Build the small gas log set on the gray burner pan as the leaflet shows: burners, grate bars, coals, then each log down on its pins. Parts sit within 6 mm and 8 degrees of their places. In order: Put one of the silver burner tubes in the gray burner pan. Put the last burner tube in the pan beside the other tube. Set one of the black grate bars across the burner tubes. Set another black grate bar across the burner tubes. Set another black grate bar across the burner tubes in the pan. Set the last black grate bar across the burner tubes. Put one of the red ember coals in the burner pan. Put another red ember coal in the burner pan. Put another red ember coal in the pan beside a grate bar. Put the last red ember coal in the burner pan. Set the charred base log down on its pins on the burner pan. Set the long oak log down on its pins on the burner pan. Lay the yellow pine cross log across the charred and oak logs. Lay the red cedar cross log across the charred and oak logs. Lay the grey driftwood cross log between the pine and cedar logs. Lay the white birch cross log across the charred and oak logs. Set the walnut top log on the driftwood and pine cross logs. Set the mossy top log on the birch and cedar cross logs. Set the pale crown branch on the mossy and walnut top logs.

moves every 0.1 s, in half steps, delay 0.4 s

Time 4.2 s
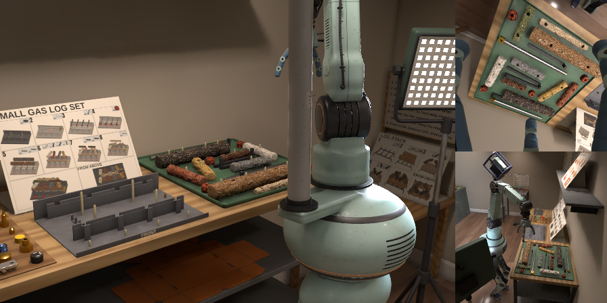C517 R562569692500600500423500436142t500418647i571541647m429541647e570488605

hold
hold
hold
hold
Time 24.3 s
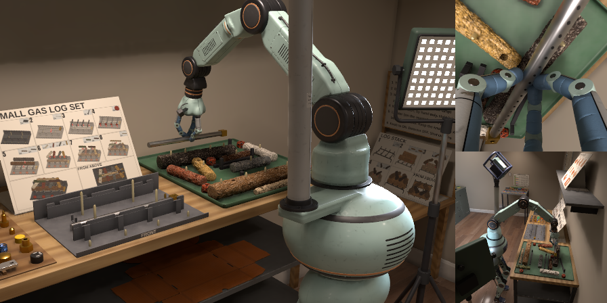C517 R469626703490598514439483577010t500481646i506508642m495508643e526521642

R462488382
R459492382
R456496382
R455500383
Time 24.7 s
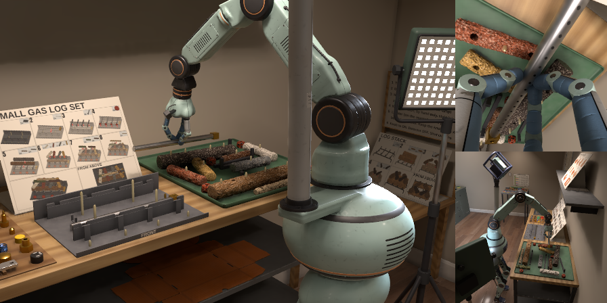C517 R463622679490598514440483578010t500481646i506508642m495508643e525511627

R452506383
R447512382
R442520388
R438530395
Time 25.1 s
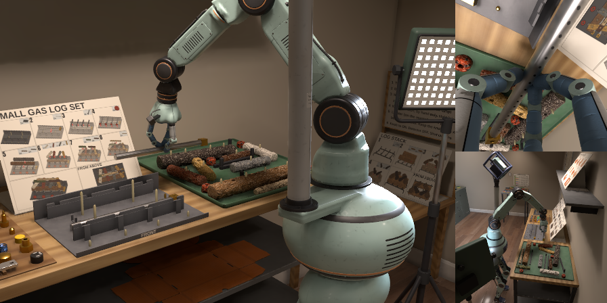C517 R454621653490599514440483578010t500481646i506508642m495508643e523507615

R437546408
R438560422
R451566450
R466564472
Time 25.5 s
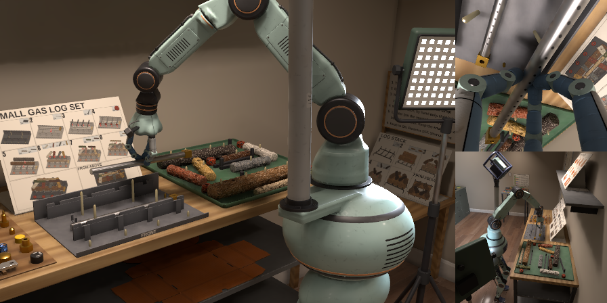C517 R442623628490599514440483578010t500481646i506508642m495508643e516509605

R481552488
R493538496
R497520500
hold
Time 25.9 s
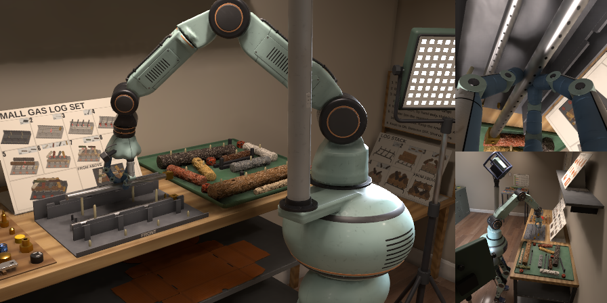C517 R428637611491599514440484578010t500481646i506508642m495508643e503520598

R501498501
R501498501500502500500
R500498500
hold
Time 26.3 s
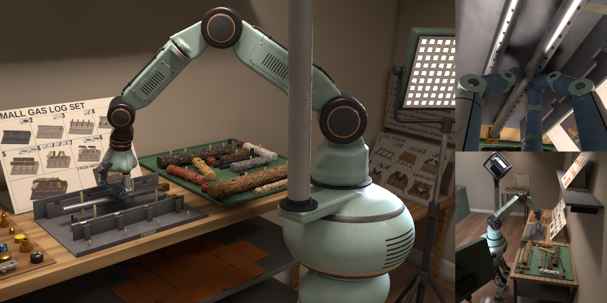C517 R426645610490599513440484578010t500481646i506508642m495508643e498526598

hold
R501500501504500501500
R502500504511500502500
R501502501511500502500
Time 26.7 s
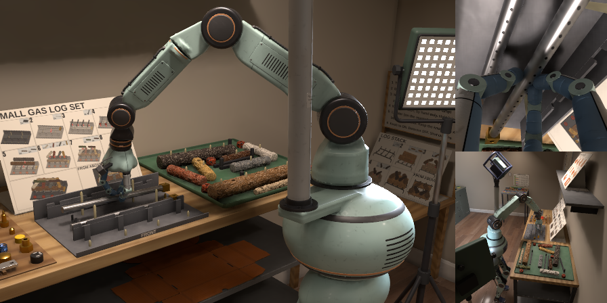C517 R426644610490599513441484579010t500481646i506508642m495508643e498526598

R501508501507500501500
R501514501
R500518500
R500520500
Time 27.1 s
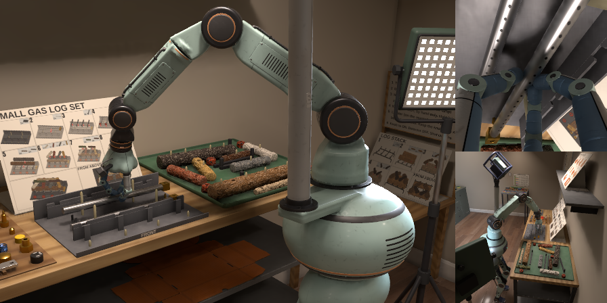C517 R426645610489598518441479578010t500481646i506508642m495508643e498526597

R500522500
R500518500
R500512500
hold
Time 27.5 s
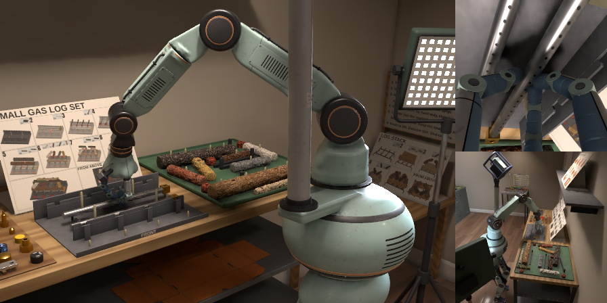C517 R426648610489597520441477577010t500481646i506508642m495508643e497528596

hold
R500502500i486488488m514488488
Rt500516492i490491492m509491492
Rt500505497i503498499m497498499
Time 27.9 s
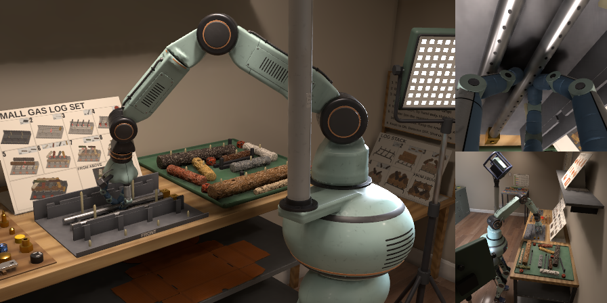C517 R426652610489597520441477577010t500481646i506508642m495508643e496530596

Rt500494500i514504503m485505503
R500500500t500492501i517506505m483506505
Rt500492501i518506505m481506505
Rt500494501i510504502m489503502
Rt500495501i503501500m496500500
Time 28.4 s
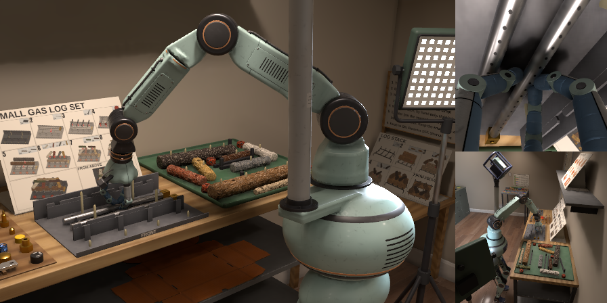C517 R426652610489597520441477577011t500481646i507508642m495509642e496530596

Rt500495501i499499500m500499500
R500500500m502499500
R500498500
R500486500t500496502
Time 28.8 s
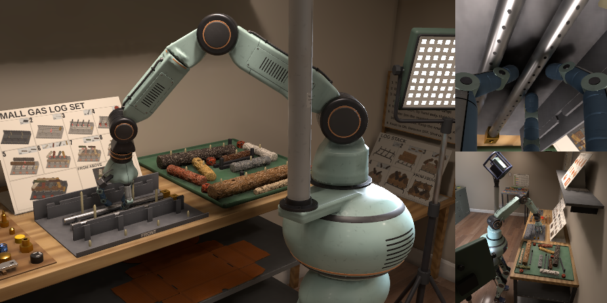C517 R426652610489597520441477577038t500475646i524514647m476514647e496530596

R501470501
R506444505500504503500t500502500
R511422512497512503500
R530416535495530506500t500503499
R551424563492550509500
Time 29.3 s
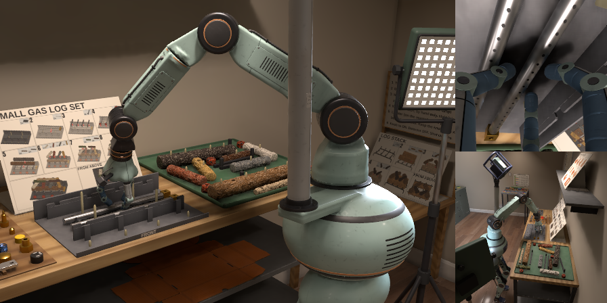C517 R426650610489597520441477577039t500471647i523513647m477513647e496530596

R566438582489564509500
R575458587488572511500t500501500
R578472592488576511500
R580482594488576511500
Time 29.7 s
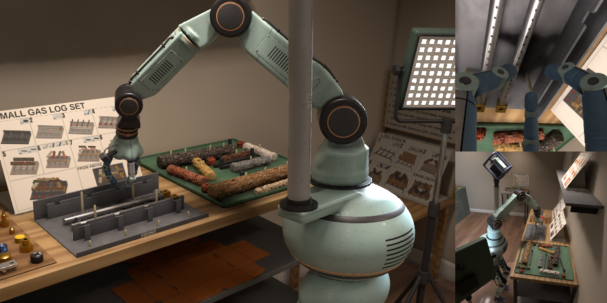C517 R431633616488597519455477586038t500472647i523513647m477513647e504519598

R581488595488578511500
R581492595488580511500
R581498595488580508500
R580502594489578506500
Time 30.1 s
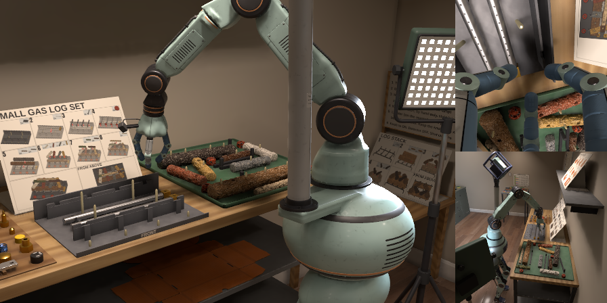C517 R448625635489598516508485599037t500473647i523513647m477513647e517508607

R578506595489576506500
R580510597489578506500
R580512594489578506500
R581514595489578506500
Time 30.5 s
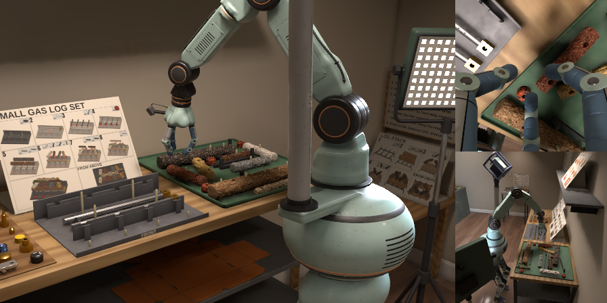C517 R466624656490599512564497577037t500473647i523513647m477513647e527504616

R580518594489578503500
R580520594490578502500
R578524592490576502500
R581528595490578502500
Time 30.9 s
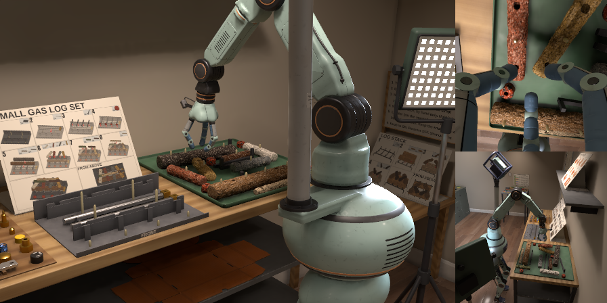C517 R484626677490599508596507528037t500473647i523513647m477513647e534504626

R577532591490576502500
R572536587492572500500
R562538572493560499500
R547538556496546499500
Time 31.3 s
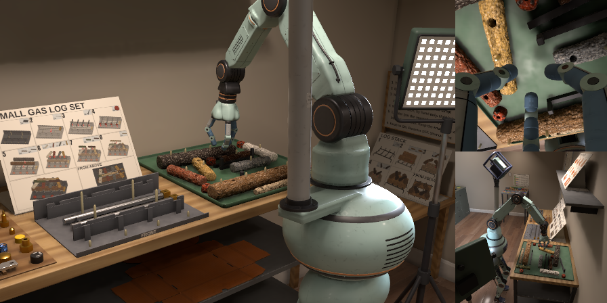C517 R499630695491599505596510475037t500473647i523513647m477513647e540509638

R530532535497530500500
R515526519499516499500
R506516508
hold
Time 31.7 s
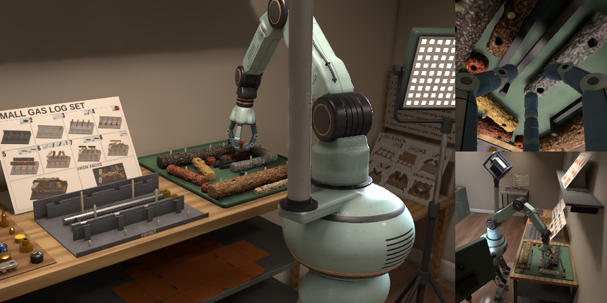C517 R516638715492600501568506427037t500473647i523513647m477513647e545518652

hold
hold
R499500499
hold
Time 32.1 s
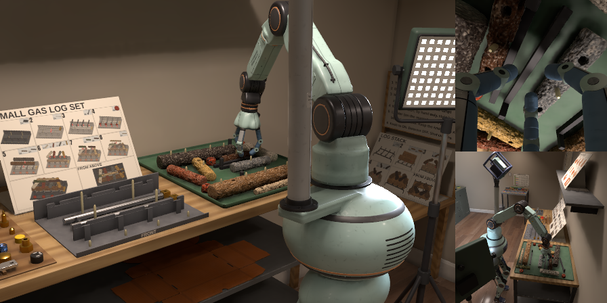C517 R520643718493600501559505419037t500473647i523513647m477513647e546523657

R499500499
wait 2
R488510486t500504500i497498500m503498500
R478522477t500503499i496498499m504498499
R481534480t500510496i487493495m512493495
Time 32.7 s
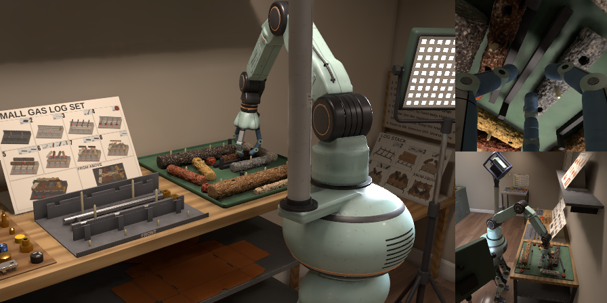C517 R519643718493600501559505420037t500473647i523513647m477513647e546523657

R490540491500502500500t500503499i496498499m503498499
R497536497t500508497i491495496m509494496
R499526499t500498501i501501501m499500501
R499514499t500504499i494497498m506496498
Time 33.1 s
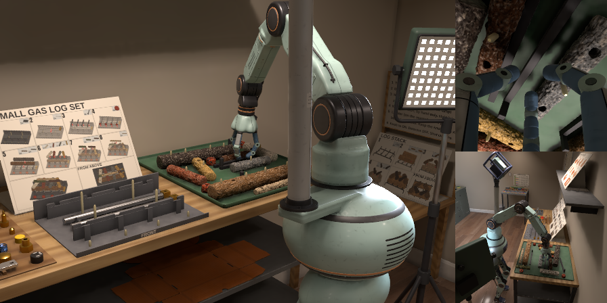C517 R516646715493600501559505420031t500477646i521512646m480512646e544523656

R501506499t500501500i498499500m501499500
Rm502499499
Rt500502500m500499500
Rt500501500i502500501m499500501
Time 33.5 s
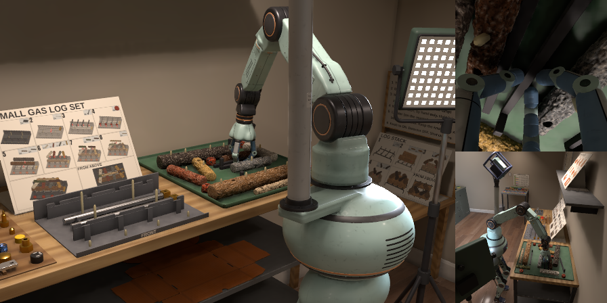C517 R515653714493600501559505419017t500481645i513508644m487508644e542527659

Rt500500501i503501502m498500502
Rt500499501m497501502
R500502503i503501502
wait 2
Ri503501502
Rm498501501
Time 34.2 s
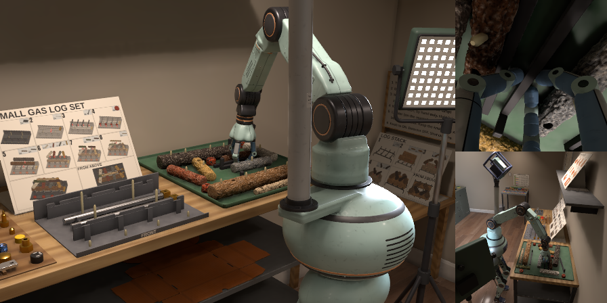C517 R516653715493600501559505419017t500481646i512508644m486508645e542528659

Rt500499501i505502502m497502501
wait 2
Rm498501501
hold
Rt500499500
Ri502501502m500500501
Rt500503499i498498500m504497499
R500506500t500507497i493495497m509494496
R500508500t500511495i489493494m513492493
hold
Rm506495497
